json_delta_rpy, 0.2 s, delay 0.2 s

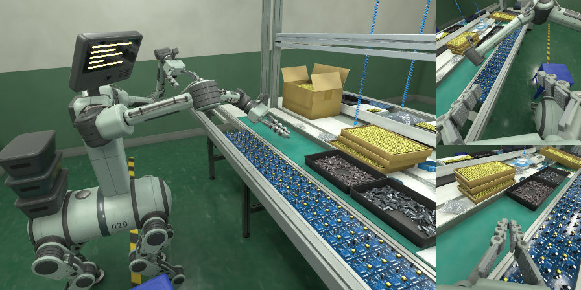R 756 -192 69, 56 -65 -52, -80 -58 -15, 6. L 440 63 244, 31 -79 -52, -90 -43 11, 116. Camera 215 -1046 473, 26 87 -41, 95 -31 -5

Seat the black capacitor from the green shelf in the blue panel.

{"right": {"position": {"x": -14.2, "y": -42.1, "z": 8.8}, "rotation": {"roll": 10.0, "pitch": -5.0, "yaw": -5.8}, "grip": 0.03}}
